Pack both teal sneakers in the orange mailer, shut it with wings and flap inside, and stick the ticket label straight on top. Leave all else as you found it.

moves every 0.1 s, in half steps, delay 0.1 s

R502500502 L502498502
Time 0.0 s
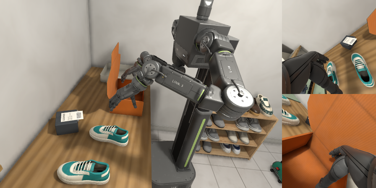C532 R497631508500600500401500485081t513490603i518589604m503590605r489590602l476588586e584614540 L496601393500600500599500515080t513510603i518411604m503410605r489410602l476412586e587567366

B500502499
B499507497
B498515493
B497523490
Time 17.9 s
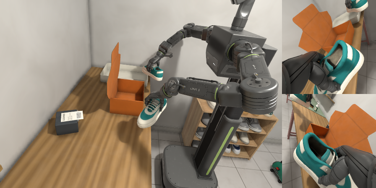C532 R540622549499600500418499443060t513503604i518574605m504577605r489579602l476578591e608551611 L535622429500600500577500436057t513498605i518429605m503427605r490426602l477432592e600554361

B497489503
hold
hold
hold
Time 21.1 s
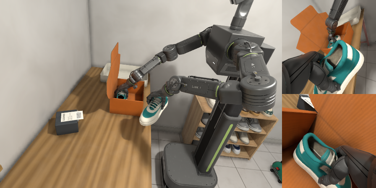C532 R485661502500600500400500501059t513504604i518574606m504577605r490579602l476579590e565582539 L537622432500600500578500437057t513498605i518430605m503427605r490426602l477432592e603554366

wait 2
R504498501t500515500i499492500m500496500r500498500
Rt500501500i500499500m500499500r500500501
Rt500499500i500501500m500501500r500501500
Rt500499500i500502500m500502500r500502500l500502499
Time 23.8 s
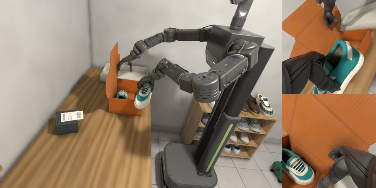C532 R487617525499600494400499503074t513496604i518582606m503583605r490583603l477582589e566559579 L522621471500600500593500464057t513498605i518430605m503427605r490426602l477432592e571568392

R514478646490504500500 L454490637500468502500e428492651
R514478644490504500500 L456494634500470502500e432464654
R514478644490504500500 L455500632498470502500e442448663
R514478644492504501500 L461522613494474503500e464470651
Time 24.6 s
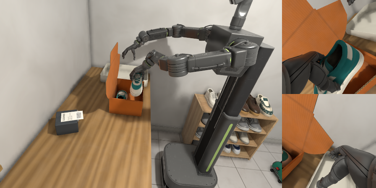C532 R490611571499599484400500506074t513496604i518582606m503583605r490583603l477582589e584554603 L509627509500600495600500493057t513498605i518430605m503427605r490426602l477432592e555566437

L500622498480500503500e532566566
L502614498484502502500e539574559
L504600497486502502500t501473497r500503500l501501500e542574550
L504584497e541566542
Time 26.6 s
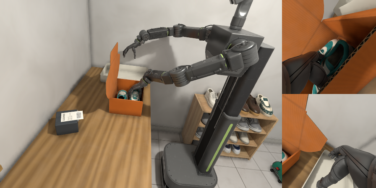C532 R490610575498598482400500507074t513496604i518582606m503583605r490583603l477582589e586554604 L509661509499598480600500493057t514498604i518430605m503427605r489426602l478432592e567587455

hold
L502498498t499484500i500510500m500505500r500502500
Lt500497500i500502500m500501500r500501500l500501500
Lt500501500i500499500m500499500r500499500l500499500
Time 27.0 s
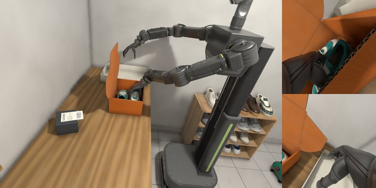C532 R490610575498598482400500507074t513496604i518582606m503583605r490583603l477582589e586554604 L508661509499598480600500493058t514499604i518429605m503427605r489426602l478432592e567587455

Lt500501500i500498500m500498500r500498500l500498500
Lt500501500i500498500m500498500r500497500l500497500
Lt500502500i500497500m500497500r500497500l500497500
Lt500506500i500490500m500492500r500493500l500493499
Lt499505500r500493500l500490498
Lt499501500
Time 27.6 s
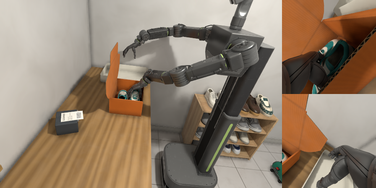C532 R490610575498598482400500507074t513496604i518582606m503583605r490583603l477582589e586554604 L508661509499598481600500493067t514503604i518424606m503422605r489422602l477427592e567587455

Lm501498500l500495498
L504486497l499497499
L502454498
L502418498502500500500
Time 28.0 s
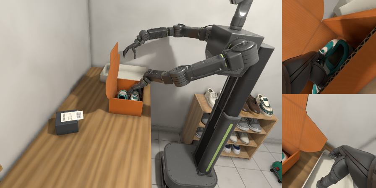C532 R490610575498598482400500507074t513496604i518582606m503583605r490583603l477582589e586554604 L509661509499598481600500493074t513504604i518418605m503417605r489417602l477419589e567587454

L501384496510500498500
L503366493516500500500e461452433
L501354492522500499500e459440429
L500354484524500498500e456418426
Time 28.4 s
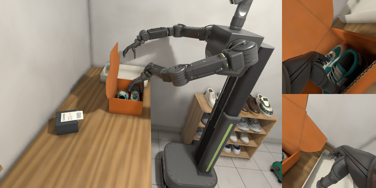C532 R490610575499598482400500507074t513496604i518582606m503583605r490583603l477582589e586554604 L508646509499599485600500493074t513504604i518417605m504417605r489417602l476417589e562582446

L492360463524500498500e457398418
L484378434522500499500e467394402
L473410401520498497500e485416389
L465440376516496498500e504446382
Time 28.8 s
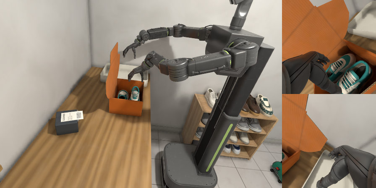C532 R490610575499598482400500507074t513496604i518582606m503583605r490583603l477582589e586554604 L507625505499600497600501493074t513504604i518417605m504417605r489417602l476417589e556568433

L461460362514496498500e520468380
L458472357512496498500e529480386
L458476355510496498500e536490393
L458478355510496500500
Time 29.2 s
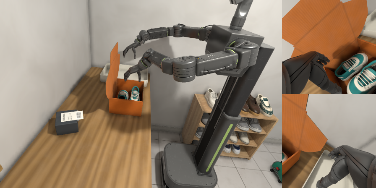C532 R490610575498598482400500506074t513496604i518582606m503583605r490583603l477582589e586554604 L501617485500600506600500495074t513504604i518417605m504417605r489417602l476417589e558561414

L458480355508496501500
L456478355508496501500
L456480355508496501500
L456478355510496500500
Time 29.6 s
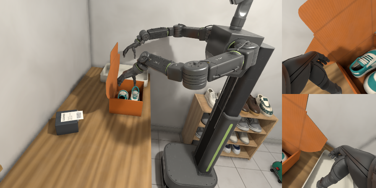C532 R490610575498598482400500507074t513496604i518582606m503583605r490583603l477582589e586554604 L494613463500599511600500497074t513504604i518417605m504417605r489417602l476417589e565560398

L458480355510496500500e536480446
L462480372508496501500
L477486413
hold
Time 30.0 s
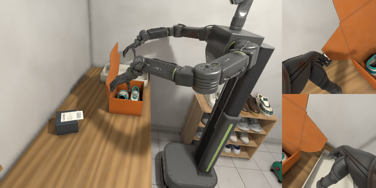C532 R490610575498598482400500507074t513496604i518582606m503583605r490583603l477582589e586554604 L487610441500599516600500499074t513504604i518417605m504417605r489417602l476417589e571557388

R502498500 L498496484
hold
L502498500500500500500
hold
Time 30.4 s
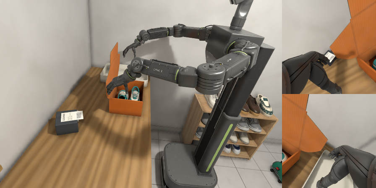C532 R490610575499598482400500507074t513496604i518582606m503583605r490583603l477582589e586554604 L485609435500599517600500500074t513504604i518417605m504417605r489417602l476417589e572556387

hold
R467496495t500505500i500496500m500495500r500497500l500496502 L468498503t499495500i500504500m500504500r500505500l501504502
R432494490r500496500l500495502 L432498508502500500500t499494500
R405494484t500505500i500496500m500495500r500496500 L407498516i500504500m500505500r500505500l500504502
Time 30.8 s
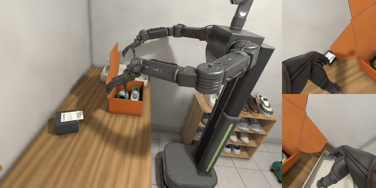C532 R488609575498598482400500506069t513499605i518580606m503581605r490582602l477580590e585554603 L483609435500599517600500500070t513502604i518420606m504419605r489419602l477419589e572557387

R399498477502500500500t500505500i500496500m500495500r500496500l500496501 L404502523t500495500i500504500m500505500r500505500l500504502
R422500465t500505500i500496500m500495500r500496500l500494501 L428504535t500495500i500504500m500505500r500505500l500504501
R453502455t500505500i500496500m500495500r500496500l500493501 L458504545t500494500i500504500m500505500r500505500l500504501
R480504448t500505500i500496500m500495500r500496500l500494500 L486504551t500495500i500504500m500505500r500505500l500506500
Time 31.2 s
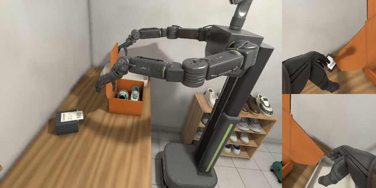C532 R473610571499598483400501506058t513505604i518575606m503574605r490577602l477573592e572556590 L469610439501598518600499500058t512496604i518425605m504425605r489426602l477425591e563558401

R494504446t500505500i500496500m500495500r500496500l500495500 L500504553t500495500i500504500m500505500r500505500l500506500
R500508445t500504500i500496500m500495500r500496500l500495500 L504506552t500495500i500504500m500505500r500505500l500505500
R500510447500500500500t500504500i500496500m500495500r500496500l500495500 L503508548t500495500i500504500m500505500r500505500l500505500
R500508462t500504500i500495500m500495500r500495500l500495500 L503508536t500496500i500505500m500505500r500505500l500506500
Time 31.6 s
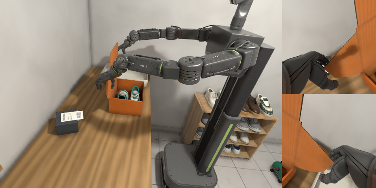C532 R471611563499599483400500506047t513510604i518570606m503569605r490572602l477566592e569557585 L468611447500598518600500500046t512490604i518430605m504431605r489432602l477432592e560559407

Rt500504500i500495500m500495500r500495500l500495500 L503504520t500496500i500505500m500505500r500505500l500505500
Rt500504500i500495500m500495500r500495500l500495500 Lt500496500i500505500m500505500r500505500l500505500
Rt500504500i500495500m500495500r500495500l500495500 Lt500496500i500505500m500505500r500505500l500505500
Rt500504500i500494500m500495500r500495500l500495500 Lt500496500i500505500m500505500r500505500l500505500
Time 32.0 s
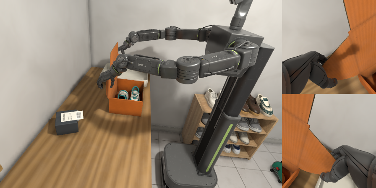C532 R471612559499599483400500506037t513514604i518564606m503562605r490566602l477560592e568557583 L467612451500598518600500500036t512485604i518435606m504437606r489438602l477438592e559559410

Rt500504500i500494500m500495500r500495500l500495500 Lt500496500i500506500m500506500r500505500l500505500
Rt500504500i500494500m500495500r500494500l500495500 Lt500496500i500506500m500505500r500505500l500505500
Rt500504500i500494500m500495500r500494500l500495500 Lt500496500i500506500m500506500r500505500l500505500
Rt500505500i500494500m500495500r500494500l500495500 Lt500496500i500506500m500506500r500505500l500505500
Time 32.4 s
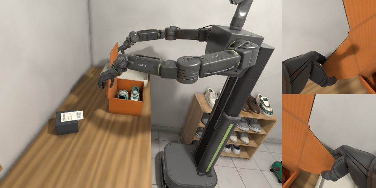C532 R471612559499599483400500506025t513519605i518557606m503556605r490559603l477554592e568558583 L467612451500598518600500500024t512480604i518442606m504444606r489444602l477444592e559559410

Rt500505500i500494500m500495500r500494500l500495500 Lt500496500i500506500m500506500r500505500l500505500
Rt500505500i500494500m500495500r500494500l500495500 Lt500495500i500506500m500506500r500505500l500505500
Rt500505500i500494500m500495500r500494500l500495500 Lt500495500i500506500m500506500r500505500l500505500
Rt500505500i500494500m500495500r500494500l500495500 Lt500495500i500506500m500506500r500505500l500505500
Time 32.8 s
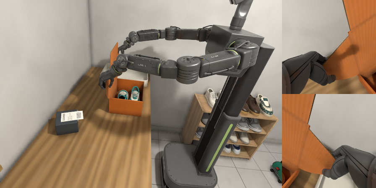C532 R471612559499599483400500506013t513524605i518550606m503550605r490552603l476548592e568558583 L467612451500598518600500500012t513476605i518450606m504451606r489450602l477451592e559559410

Rt500505500i500493500m500495500r500494500 Lt500495500i500506500m500506500r500505500l500505500
Rt500505500m500495500r500494499 Lt500495500i500506499r500505500
R506498499498502500500t500505500i500496499m500495500r500495499 L506498499502498500500t500495500r500504500
R512498498486506502500t500506500e507500509 L512498498514494500500t500497500r500503500e506502487
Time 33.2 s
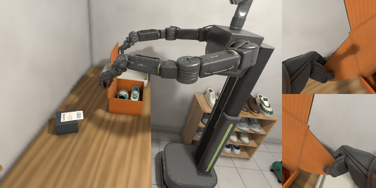C532 R471612559499599483400500506002t513530605i518543606m503544606r490545602l476544592e568558583 L467612451500598518600500500001t513470605i518456605m504457606r489456602l476456592e559559410

R520498499472510504500t500506498i499496499m500499499r500494500l500496500 L519500495529488502500t501493498i500503499m500503498r500506500l500504500e514510470
R526500500461514508500t501512495i499493497m500498498r500499500 L526500496539486504500t501487495i499506498m500505497r500502499
R531500501455518509500t502517492i499490496m500496497r500498499 L530500495545482505500t502483493i499509497m500505497r501503498
R532500499455522511500r501497498 L534500497546480507500r501504498
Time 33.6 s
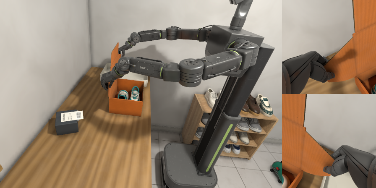C532 R473612559495595469401499512000t512531605i518542605m503543605r489543603l476540592e570558587 L470612451497595531600501506000t512469605i517458605m504458605r489458603l476459592e561560405

R538500496457524513500i499490496 L538500500544476509500t502483494m500505498r501503499
R541500490460526514500t503517494r501498499 L543502506540474510500i499509496
R546500485462530516500m501497499 L546500509538470512500t503483493
R547500479464532518500 L549500517537468515500
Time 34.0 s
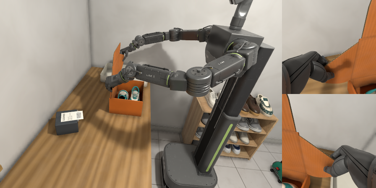C532 R478612558484585450403497526000t511531604i519542605m503542604r490542602l476540592e578561596 L475612451487585551598503519000t511469605i517458605m503458605r489458602l476460592e568565396

R548500470467532519500 L550500521537468517500
R547500464469532523500 L549502527533466519500
R544500459471534525500t504516494i497487495r500499500 L545500532532466521500
R540500457474536526500 L542500536528462524500
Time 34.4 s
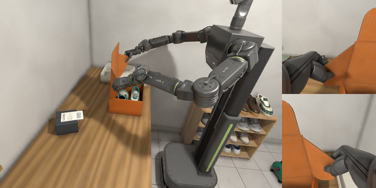C532 R485612555466573441410493544000t513532604i519544606m504542604r490541601l476540592e587567602 L481612454470573562592506538000t513468604i516456606m503459605r490460602l476460592e575573390

R538500456478538528500 L540500538524462527500t502485494i500513495e539588528
R533500454480538529500 L537500541522460527500e535588543
R530502455484540531500i503488496m500499500r500499500 L533500544519460530500t500485494m501502499e529586556
R525502452486542530500 L530500548517458530500
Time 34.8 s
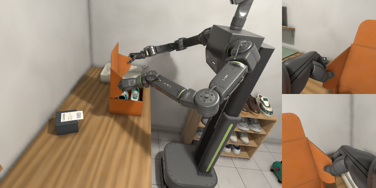C532 R490612548445560442422488562000t514532604i514544606m504541604r490541602l476540592e595581600 L487612460448560562582512557000t514468604i516455606m503459605r490461602l476460592e582586393

R522502448489542532500t500515494e517594429 L526500551515458530500
R522502444491540532500 L524502553512460528500
R521504440492538529500t495515494 L525506555510462527500t497486494i501513495
R523510442494530525500 L527510555508468523500
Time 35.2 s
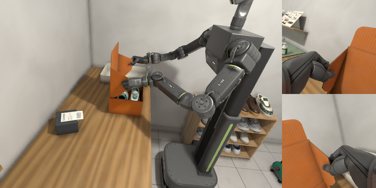C532 R492613541424547454441481578000t518533604i519546607m504541604r490540602l476540592e598595591 L490612467428546551564519574000t516468604i515454606m504458605r490461602l476460592e586599404

R528516445495522519500t493514495 L532516552505478517500t494487495m500505499
R533524454 L537526543504488512500
R539532464t492513494 L542534534e536534537
R544542473 L546544521t492487495m500510495e541532520
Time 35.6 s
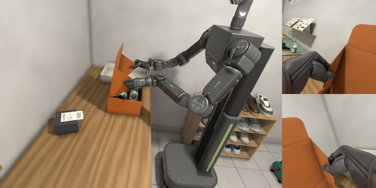C532 R496615535415539465455478586002t518532604i519549607m503544606r490540602l476540592e601605580 L494615473417539540551522583003t517468604i516450607m503454608r490461602l476460592e589607416

R546548483 L548550511
R545554491500494502500t492513495e533510507 L547556503
R542560498e532506509 L544560497
R539564504 L539564492
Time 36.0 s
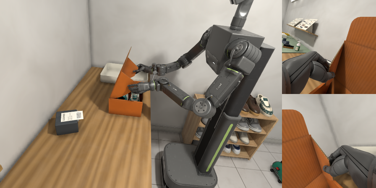C532 R503623534414537466456478587003t514532604i520550607m503544606r490540602l476540592e606608578 L501622473416537539549522584005t513469604i517448608m501454607r490461602l476460592e595611418

R533564507 L533564489
R523548505t498514495 L521550491
R512532500
Rt501514495i496482493 L504514501t500487495
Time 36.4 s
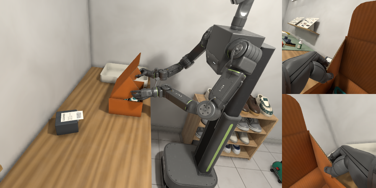C532 R508631536414536465456478587003t511531604i521549607m503544606r490540602l476540592e611609579 L506631471416536540550522584004t509469604i518448608m501455607r490461602l476460592e601613416

hold
hold
Ri493480493 Lt501487496i499520493
Rt500518493i492478491r500499499 Lt501490497i499515495m502506497
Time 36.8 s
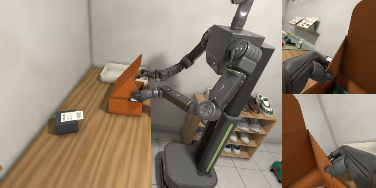C532 R508632536414537465455478587002t513531604i524549607m503543605r490540602l476540592e611609579 L506632471416536541550522584004t510469604i518449608m501456607r490461602l476460592e601613416

Rt502523490i492472487m500495497r500498499 L502502502t500497499i499505499m501502499
Rt502523490 L502502500t499500499i498499500m500499500r500499500
Rm501494497 L502502498t499501500i499499500m499498500r500498500l500498500
Ri496475489m501494497 L501502494t499501500i500498500m499498500r500497500l500497500
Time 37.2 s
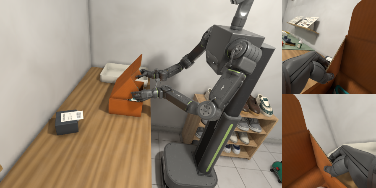C532 R508632536414537465455478587001t512532604i519549607m503543605r490538601l476540592e611609579 L506632471417537541551522583006t510471604i518447608m502455607r490460601l476460592e601613416

Ri496474488 L501500492t499502500i500497500m499497500r500497500l500496500
Rt502522490i496473488 L500500490t500505500i500492500m500493500r500492500l500494500
L500500490t501513500i500488497m500489500r500487501l500485500
Ri497475489 L503500491t502516500i500487495m501488499r500480501l500481500
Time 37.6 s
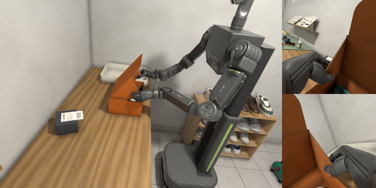C532 R508632536414537465455478587001t513532604i519548607m503543605r490538601l476540592e611609579 L506632470417537542552522583014t510474604i517445608m501450606r490454601l476455592e602613415

L507500491t502518500i500480493m500483499r499479501l500479500
L517498489t501518500i500483497m501486499r500484501l500479500
R502502498i498474488 L543498489t501511500i500491501m500486499r500491500
L567494490498502500500t501504500m502492499r500492499l501492499
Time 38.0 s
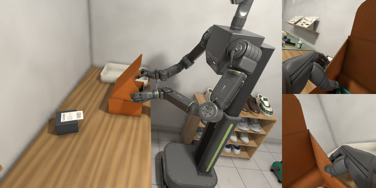C532 R508632536414537465455478587000t513533604i517548607m503543605r490538601l476540592e611609579 L507632469417538542552522583055t512496604i517424603m502432606r489432603l476428592e602613413

L569470473486512500500t501499500i500502502r500494499e552494445
Ri498476489 L552438454473522498500m501498500e535470412
R501502496502502498500 L525408436459532498500e508438383
R501502496502506498500i498475488 L503390429451540497500i500501500e482408369
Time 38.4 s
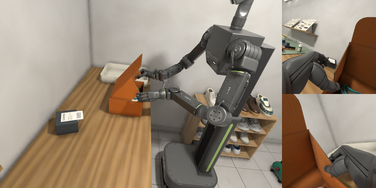C532 R508632536414537465455478587000t513532604i518548607m503543605r490538601l476540592e611609579 L517627464421542544558528577058t513496604i517425605m503425605r490425602l477423591e609612406

R501502496502512498500i497473487 L484380434447544496500e464388372
R501502496500514500500 L473378443445546496500e454376388
R501502496500516500500 L460376466445546494500e442376414
R503502495500516500500e501516465 L447378486445546496500e430382442
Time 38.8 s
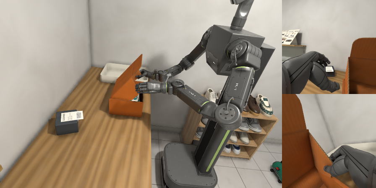C532 R508632536412537471462477590000t513532604i519546607m503542605r490538601l476540592e611611577 L515609454433557547574545550058t513496604i517426605m503425605r490425602l477423591e605596386

R503502495502516498500m501497498 L433380512445544496500e415394473
R504502497502516498500e506520461 L422384532445544496500
L417390553447542496500
L419396569449542496500
